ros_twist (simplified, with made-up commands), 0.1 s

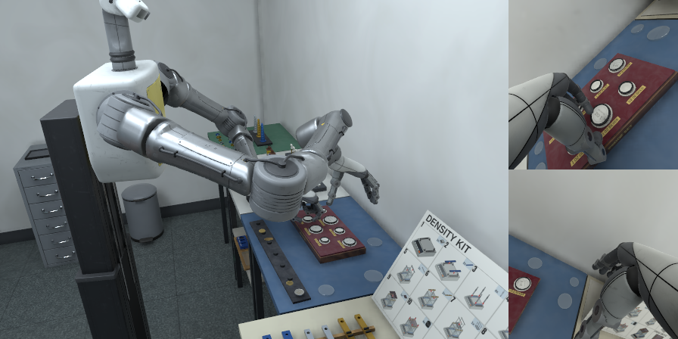R 648 -116 273, 0 0 -100, 100 0 0, 104, tips 9 -10 133, 25 112 135, 7 113 135, -11 113 131. L 565 121 66, 2 0 -100, -100 6 -2, 19, tips 16 -26 122, 18 -75 123, 7 -47 80, -11 -43 71. Base. Camera 335 -1167 851, 4 91 -40, 100 -7 -6

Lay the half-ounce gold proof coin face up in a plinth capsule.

right_twist: {linear: {x: -0.005, y: 0.004, z: 0.004}, angular: {x: 0.00, y: 0.00, z: 0.00}}
right_gripper: {position: 0.104}
right_thumb: {thumb_x: 0.000, thumb_y: 0.000, thumb_z: 0.000}
right_index: {index_x: 0.000, index_y: 0.000, index_z: 0.000}
right_middle: {middle_x: 0.000, middle_y: 0.000, middle_z: 0.000}
right_ring: {ring_x: 0.000, ring_y: 0.000, ring_z: 0.000}
left_twist: {linear: {x: -0.227, y: 0.067, z: 0.008}, angular: {x: -0.04, y: -0.02, z: 0.00}}
left_gripper: {position: 0.019}
left_thumb: {thumb_x: 0.000, thumb_y: 0.000, thumb_z: 0.000}
left_index: {index_x: 0.000, index_y: 0.000, index_z: 0.000}
left_middle: {middle_x: 0.000, middle_y: 0.000, middle_z: 0.000}
left_ring: {ring_x: 0.000, ring_y: 0.000, ring_z: 0.000}
cmd_vel: {linear: {x: 0.000, y: 0.000}, angular: {z: 0.00}}
